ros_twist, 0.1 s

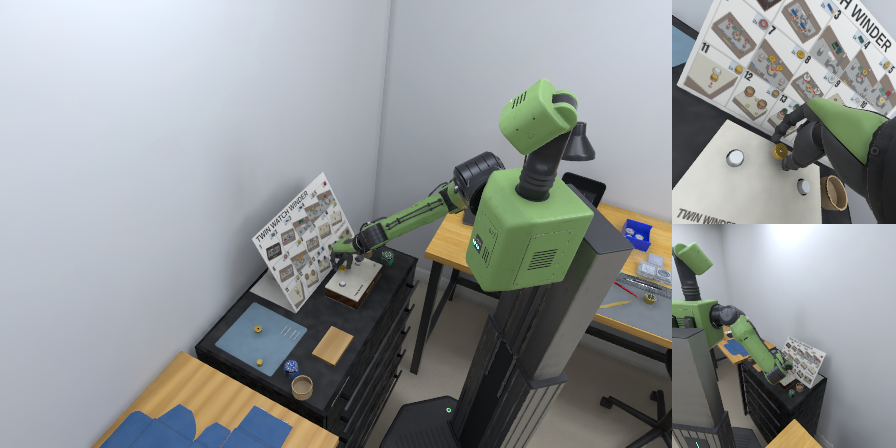R 340 -430 949, 1 -2 -100, 67 -74 2, 6, tips -1 31 125, 31 60 126, 7 45 69, -10 42 62. Base. Camera 637 688 2147, -18 -73 -66, -97 22 2

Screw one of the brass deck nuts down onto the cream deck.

twist: {linear: {x: 0.000, y: 0.000, z: 0.000}, angular: {x: 0.00, y: 0.00, z: 0.00}}
gripper: {position: 0.000}
thumb: {thumb_x: 0.039, thumb_y: 0.054, thumb_z: -0.001}
index: {index_x: -0.031, index_y: -0.045, index_z: -0.011}
middle: {middle_x: 0.000, middle_y: 0.000, middle_z: 0.000}
ring: {ring_x: 0.000, ring_y: 0.000, ring_z: 0.000}
cmd_vel: {linear: {x: 0.000, y: 0.000}, angular: {z: 0.00}}
